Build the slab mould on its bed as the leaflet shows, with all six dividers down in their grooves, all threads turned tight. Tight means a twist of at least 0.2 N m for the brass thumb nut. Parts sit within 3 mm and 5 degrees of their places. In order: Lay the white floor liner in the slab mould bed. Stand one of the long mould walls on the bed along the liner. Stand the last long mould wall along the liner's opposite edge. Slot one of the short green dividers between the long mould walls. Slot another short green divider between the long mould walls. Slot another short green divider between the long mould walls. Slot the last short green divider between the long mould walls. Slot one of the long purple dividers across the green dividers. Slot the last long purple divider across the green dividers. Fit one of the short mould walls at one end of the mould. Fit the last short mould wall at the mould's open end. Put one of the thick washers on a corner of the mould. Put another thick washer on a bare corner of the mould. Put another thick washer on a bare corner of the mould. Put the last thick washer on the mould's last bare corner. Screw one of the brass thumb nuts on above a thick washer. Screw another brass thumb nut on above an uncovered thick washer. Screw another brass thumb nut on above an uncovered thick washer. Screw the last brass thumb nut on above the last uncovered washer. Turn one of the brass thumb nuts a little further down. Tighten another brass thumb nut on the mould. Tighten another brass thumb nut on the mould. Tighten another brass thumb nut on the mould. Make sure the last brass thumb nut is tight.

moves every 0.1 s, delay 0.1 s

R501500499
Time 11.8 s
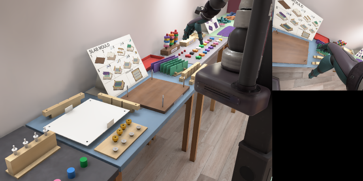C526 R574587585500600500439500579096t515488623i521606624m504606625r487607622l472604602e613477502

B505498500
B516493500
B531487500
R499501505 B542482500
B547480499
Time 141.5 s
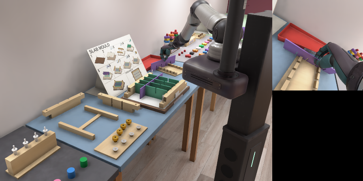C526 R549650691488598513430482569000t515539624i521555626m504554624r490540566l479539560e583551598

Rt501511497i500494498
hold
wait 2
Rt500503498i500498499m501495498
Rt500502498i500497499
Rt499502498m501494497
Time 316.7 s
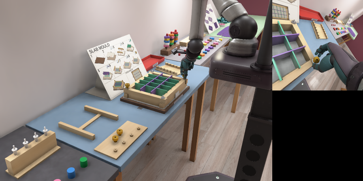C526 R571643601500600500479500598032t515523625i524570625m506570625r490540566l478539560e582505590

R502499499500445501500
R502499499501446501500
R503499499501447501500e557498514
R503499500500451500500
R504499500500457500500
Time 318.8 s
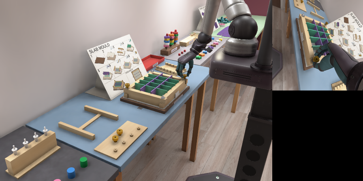C526 R571643601499600501406500467023t515528625i524565625m506565626r490540566l478539560e603505598

Rt502517495i498493498m500493497r500501498l501501498
Rt503527489i498488495m500489494r500500497
Rt502524491i499489496m500490496l501500497
Ri499488496m499490496r500500497l501500497
Rr500500497
R500499499500505500500r500500497l500500498
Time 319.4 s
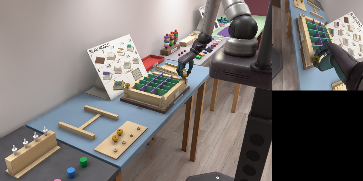C526 R571643601499600501406500467018t515531624i524564625m506563624r490540562l479539556e603505598

R499499499500516500500t502522493m500491497r500500497l500500498
R499499499500527501500t503521493i498489497l500500498e523498502
R499499499500534501500i498490497m500493497r500501497l500501498
R500499499499538501500t503520494i498491498m500494498l500501498e523499502
R499499499499539500500t503518494i498492498m500495498
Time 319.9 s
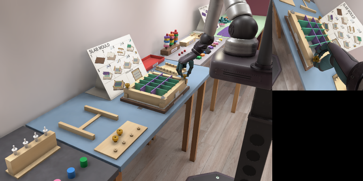C526 R571643601499600501400499499018t514530624i525563625m506561624r490540558l479540553e611505599

R499499499499541500500t503517495i498493498r499501498l500501498
R499500499500543500500t503516495m500496498
R499500499500545500500t503515496i499494498m500497499l500501499
R500500499501549499500t504515496i499495498r500502499
R500499500501552499500
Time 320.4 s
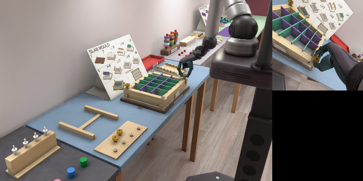C526 R571643601498600499420499560019t513529624i524562625m506562625r490541556l478542551e599505597

R500499500501555499500
R500499500500556499500t505516495e451501478
R501499500500556499500t505518495i499494498m500495498
R501499500500556499500i499493498
R500499500501557500500t504519494i499492498e469499478
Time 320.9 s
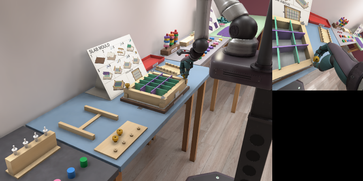C526 R571643601499600500499500600018t515529624i524563625m506562625r490543556l478542551e578505587

R499499500501558500500e488503495
R500499501500560500500
R500499501499562500500t505518494e506509514
R500500500499565500500
R501500500499566500500
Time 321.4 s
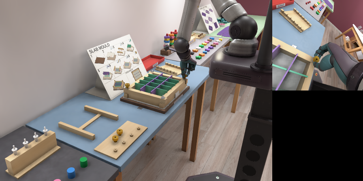C526 R571643601499600501572500569018t513530624i524563625m506562625r490543556l478542551e576508589

R501499500499567500500t505517495i498493498
R501499500499568501500
R501499500499568501500
R501499500499568501500
R501500500499567501500e549520531
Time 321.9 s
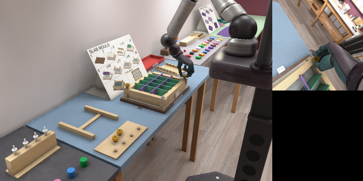C526 R571643600499600501597501475018t515530624i523564625m506562625r490543556l478542551e585514599

R501499501499553500500e551520529
R502499501499531500500
hold
R501499500500504500500
hold
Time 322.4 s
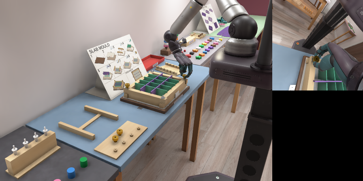C526 R571643601500600500567500426018t515530624i523564625m506562625r490543556l478542551e598519606

Rt503514496i499493498m500497499
Rt501507499i500496499m500498500
Rt500499500i500501500m500500499e506503503
Rt500498500i500502500m500502500
Rt500496500i499504500m500504500
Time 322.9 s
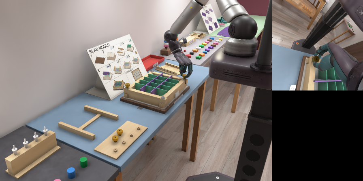C526 R571643601500600500567500425022t514528624i524565625m506564625r490543556l478542551e599520607

R501500499t501495500i500506500m500507500r500498502l500499502
Ri500504500m500507500r500499504l500499503
Rm501504500r500497505l501497504
Rr500499506l501499505
hold
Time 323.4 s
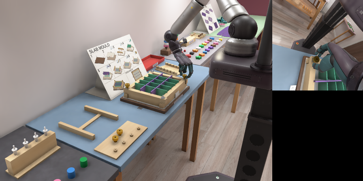C526 R571643601500600500567500425032t515523624i524570625m506571625r490540561l479539555e599520607

Rr500500504l500500503e505503503
R501500500500492500500
R501500500500481500500r500500502l500500502
R500500499500465500500
R500499498500450500500r500500501
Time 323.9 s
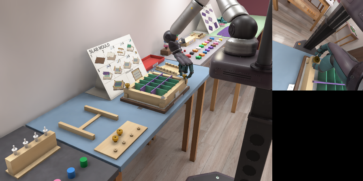C526 R571643601500600500580500440033t515523624i524570625m507571625r490540565l478539559e597520607

R500499499501439500500
R500499499501434500500
R500499500501433500500
R500499499501433500500
R501499499501433500500e486484483
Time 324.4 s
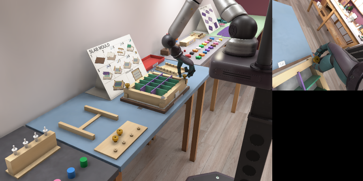C526 R571643601499600500591501542033t515523624i524570625m507571625r490540566l478540559e586514600

R501499499501433500500
R500499499501434500500e498487489
R500499499501435500500
R501499499501436500500e514493500
R502499498500438500500e532498510
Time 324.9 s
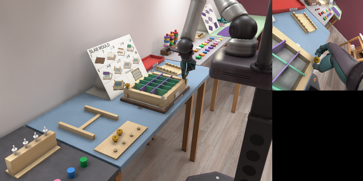C526 R571643601500600500522500597033t515523624i524570625m507571625r490540566l478540559e586509595

R502500497500439500500e559504522
R501500498500439501500e570504521
R500499499501439502500
R500498499501439501500e567496503
R502499498501440501500
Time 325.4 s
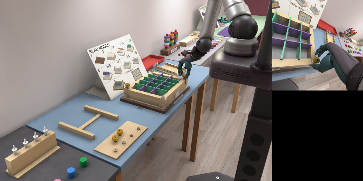C526 R570643600500600500428500569033t515523624i524570625m507571625r490540566l478540559e611509602

R503499499500445500500
R505500500500451500500
R504501499500456500500
R504501501500459500500e612563495
R504500504501461500500e612584490
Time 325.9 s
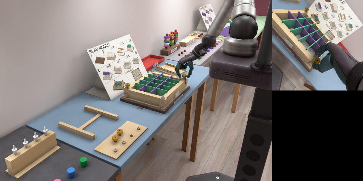C526 R570644599500600499400500509033t515523624i524570625m507571625r490540566l478540559e645518602

R504498506502461500500e587587489
R503497504501466501500e553570491
R500497501500478501500e524541496
hold
hold
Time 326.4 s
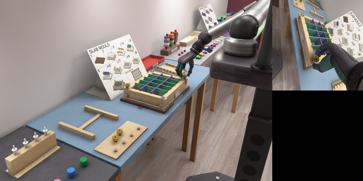C526 R571643601499600501406500467033t515523624i524570625m507571625r490540566l478540559e669543599

R500500499
hold
Rt500505500i500495500m500495500
hold
Rt500505500i500495500
Rt500505500i500495500m500495500
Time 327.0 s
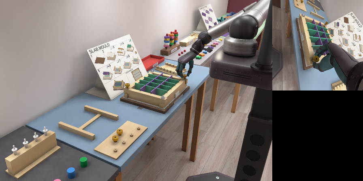C526 R571643601500600500406500467023t515528625i524565626m507566625r490540566l478540559e669543599

Rt500505500m500495500
Rt501508498i499496499m500497499
Rt501516495i499492497m499494497r500500497l501500498
Rt502518494i499492497
Ri499490497m499492497r500500497l501500497
Rt501517495r500500497
R499499499500504500500r500500497l500500498
R499500499500515500500r500500497l500500498
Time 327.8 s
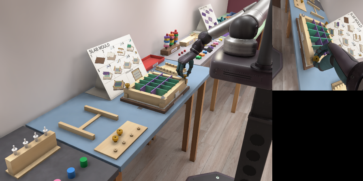C526 R571643601500600500406500467019t516530624i524564625m506564625r490540562l479540556e669543599

R499501498500527500500
R499501497499536500500t501516495i498492498r500501497l500501498
R498500497499541501500t503516495l500501498e407416510
R498499498499546501500t505517495i498492498l500501498
R499499500500552500500t508518495i499494498r500501498l500501498e396452504
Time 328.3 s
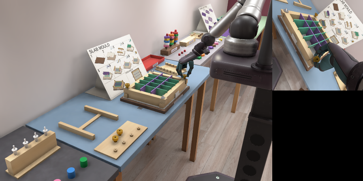C526 R571643600499600499401499512018t510529624i523561625m505563625r490541558l479541553e642515602

R500499501501558499500
R501499501501561499500
R501499501501563498500t508517496i499496499m501496499r499501499e429502503
R501500500501564498500
R501500499500564498500r499502499
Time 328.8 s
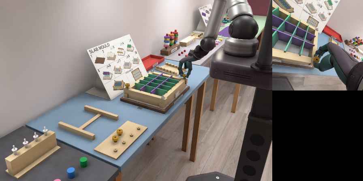C526 R571643601498600499448499585019t513528625i524561625m506562625r490542556l478542551e608510603

R501500499500564498500t506516495i499496498
R500500499500564499500t505514496m500497498
R500500499500565499500t504513497i499496499m500497499
R500500499499566500500t503515496i499495499
R500500499499567500500t504519494i498493498m500495498
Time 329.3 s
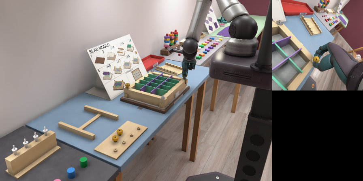C526 R571643601499600501551499586019t515528625i524562625m506563625r490543556l478542551e591514601

R499500499499568500500e502516511
R500500500498568500500t504517495i499494498
R500500500498568501500m500495498
R500500500499567501500
R500499500499567501500e531520518
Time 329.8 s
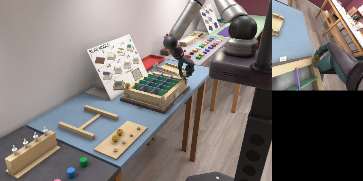C526 R571643601500600501600500501019t515529624i524562625m506563625r490543556l478542551e594521606

R500500500499567501500
R501500500499566501500
R501499500499550501500
R501499500499528501500
hold
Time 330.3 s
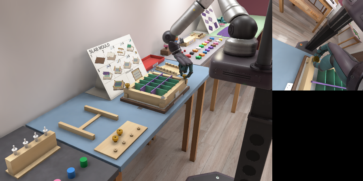C526 R571643601500600501570501429019t514529624i524562625m506563625r490543556l478542551e607526611

hold
hold
Rt504510498i499496499m500496499
Rt501502500i500499500m500499500
Rt500498500i500502500m500502500
Rt500496500i500504500m500504500
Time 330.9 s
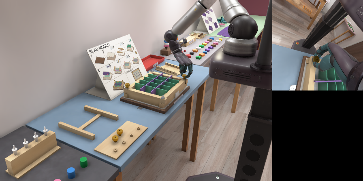C526 R571643601500600500567500426020t513528625i525562625m506564625r490543556l478542551e608526611

Rt501494500i500508500m500507500r500499501l500499501
Rt501494500i499508500m500507500r500499502l500498504
Rt501497500i499505500m500504500r500498506l500499503
Rt501499500m500501500r500499504l501499505
R500500499r500499507l501499504
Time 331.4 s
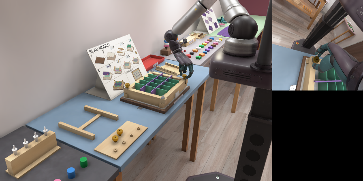C526 R571643601499600500567501426035t514522625i524571625m506572625r490541560l478540554e608526611

Rl501499504
R499494498500499500500r500499504
R498480496500496500500
R492470488500489500500l500500501
R480472472500474500500
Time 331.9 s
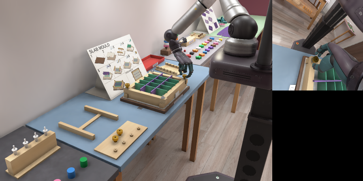C526 R571639600499600500569500428034t515522625i523571625m506571625r490540565l479539559e608522610

R469482458500461500500
R461494449500452500500
R460501447501449500500
R460505445500448500500e432511480
R460506445500448500500e433513475
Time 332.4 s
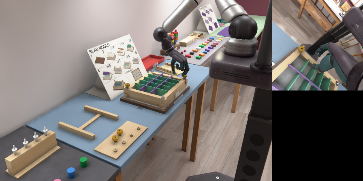C526 R556634581499600500598501482034t515522625i523571625m506571625r490540566l478539560e583520602

R460506445500448500500e434514469
R460506446500448500500e436513462
R460506446500448500500e441513458
R460506446500448501500e447511455
R460506446500448501500e452511452
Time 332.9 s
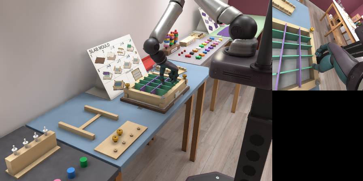C526 R537638554500600499576500565034t515522625i523571625m506571625r490540566l478539560e556526585

R460505446500449501500e458510451
R460506447501449501500e464510452
R461506447500448501500
R461506447500448501500
R461505447500448501500
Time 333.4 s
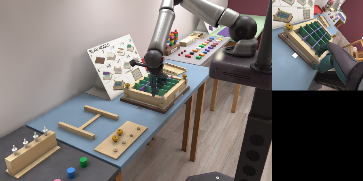C526 R519640530500600500506500600034t515522625i523571625m506571625r490540566l478539560e541530564

R461506447500448501500
R460506447500448501500
R460506447500448501500e491505477
R460505448500448501500
R460505448500448501500
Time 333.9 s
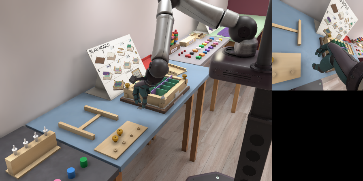C526 R503643508501600500438500578034t515522625i523571625m506571625r490540566l478539560e536532551

R461506449499448501500
R461510449499449500500
R465515455499454500500e493517494
R474523468499466501500
R485524482499480501500
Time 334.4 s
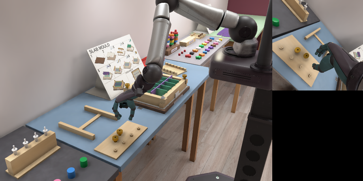C526 R486648485501600501401501514034t515522625i523571625m506571625r490540566l478539560e533537546

R494517493499491501500
hold
hold
hold
hold
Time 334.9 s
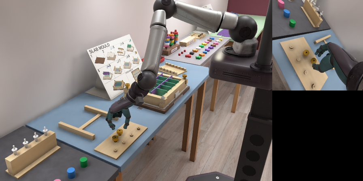C526 R483654482500600500400500501034t515522625i523571625m506571625r490540566l478539560e532541545

hold
hold
R502499501
hold
hold
R501499501
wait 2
R502505500
R502511500
R502515500
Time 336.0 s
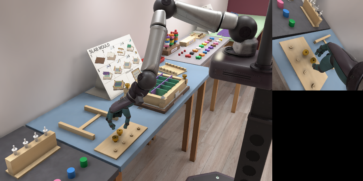C526 R483655482500600500400500502034t515522625i523571625m506571625r490540566l478539560e532542545

R502514501
R502510501
hold
hold
hold
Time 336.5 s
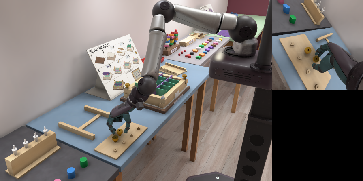C526 R484660482500600500400500502034t515522625i523571625m506571625r490540566l478539560e531545544

Rt500506500i500495500m500495500
hold
Ri500495500m500495500
Rt500505500i500495500m500495500
Rt500505500i500495500m500495500
Rt501509498i500496499m500496499l501500499
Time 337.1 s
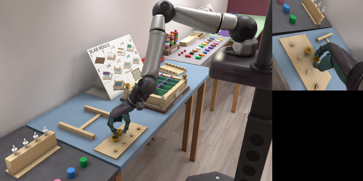C526 R484660482500600500400500502021t515528625i524565626m506564626r490540566l478539560e531545544

Rt502521493i499491497m499492496r500500497l501501497
Rt503526490i498489496m499490495
Rt502520493i498490497m500492496r500500497
Rt502519493i498487496m500490496r500500497l501500498
Rt501518494l501500498
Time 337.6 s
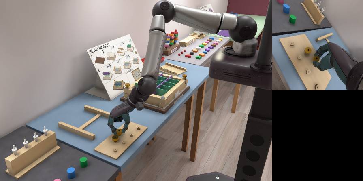C526 R484660482500600500400500502018t515531624i524565626m506563625r490540562l479540556e531545544

Rm500491497r500500497l500500498
Ri498488496r500501497l500500498
Rt502518494i498489497m500492497l500500498
R501498500t502517495r500501497l500501498
R501494500t502516495i499490497m499492497l500501498
